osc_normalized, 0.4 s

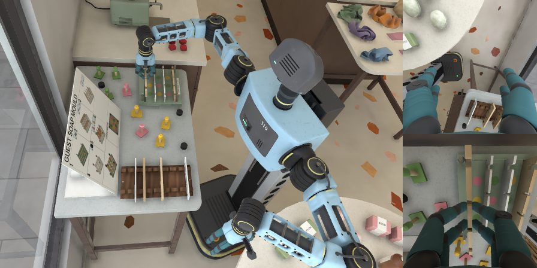R 335 -551 961, -2 -4 -100, -95 31 1, 2, tips 19 -10 130, 19 9 131, -19 9 131, -19 -9 131. L 344 295 1050, 0 0 -100, 100 -5 0, 112, tips 19 66 131, 19 -66 131, -19 -66 131, -19 66 131. Base. Camera 691 454 2031, -35 -46 -81, -90 41 16

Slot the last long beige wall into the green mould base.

[-0.001, -0.001, -0.071, 0.005, 0.005, 0.001, 1.00, 0.000, 0.000, 0.000, 0.000, 0.000, 0.000, 0.000, 0.000, 0.000, 0.000, 0.000, 0.000, 0.002, 0.001, -0.001, 0.000, 0.000, 0.000, -1.00, 0.000, 0.000, 0.000, 0.000, 0.000, 0.000, 0.000, 0.000, 0.000, 0.000, 0.000, 0.000, 0.000, 0.000, 0.000]
